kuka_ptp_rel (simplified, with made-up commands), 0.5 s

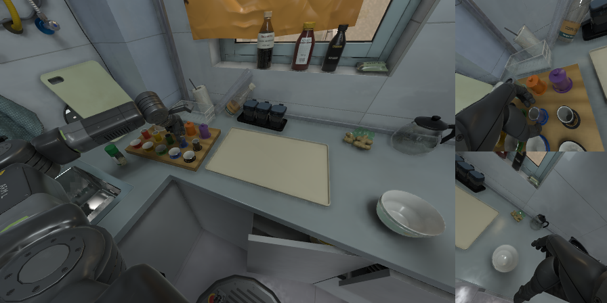R joints 114 63 -67 121 83 -98 56, 443 -255 1054, 0 0 -100, 100 0 0, 96, tips 15 -12 123, 21 106 124, 4 106 125, -13 107 122, -28 104 102. L joints 82 89 -70 111 58 -74 66, 460 511 877, 1 -1 -100, -77 -64 0, 43, tips 15 -18 125, 24 -76 126, 7 -76 125, -10 -40 64, -22 -40 57. Torso joints 187. Base. Head 32 37. Camera 145 47 1273, 58 42 -70, 52 -85 -8

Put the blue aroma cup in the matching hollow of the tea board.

L: PTP_REL {A1 11.84, A2 -7.50, A3 0.34, A4 1.11, A5 6.69, A6 -7.80, A7 -10.50}
L: GRIP(60.1)
L: SET_thumb({thumb_x -0.1, thumb_y 9.0, thumb_z 0.0})
L: SET_index({index_x 0.0, index_y -7.9, index_z 0.0})
L: SET_middle({middle_x 0.0, middle_y -9.4, middle_z 0.0})
L: SET_ring({ring_x 0.1, ring_y 0.1, ring_z 1.5})
L: SET_little({little_x 0.8, little_y 0.1, little_z 1.2})
